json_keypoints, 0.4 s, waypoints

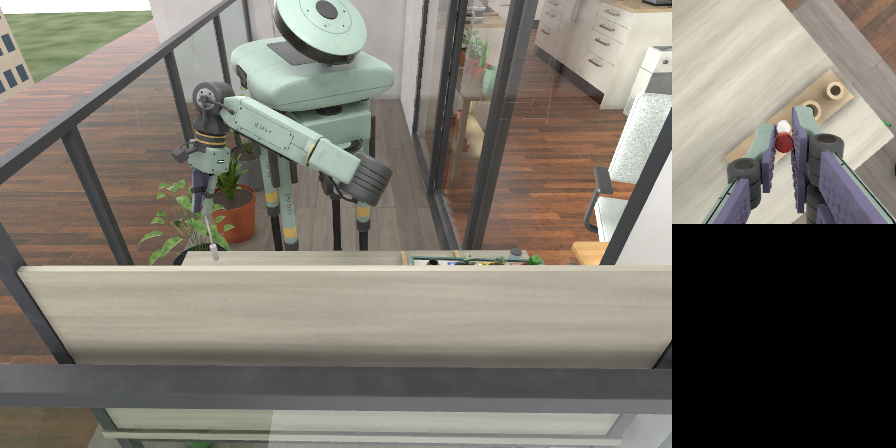R 359 -403 267, 13 -31 -94, -91 -41 1, 10. Base. Camera 1230 -437 807, -74 31 -59, 40 92 -3
{"arm": {"points": [343.0, -366.4, 379.9, 372.7, -396.8, 266.7, 345.2, -409.3, 266.9]}, "base": [0.0, 0.0, 0.000]}

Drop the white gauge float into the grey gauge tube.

{"arm": {"points": [414.4, -247.7, 405.4, 445.9, -272.2, 291.8, 430.1, -284.5, 291.8]}}
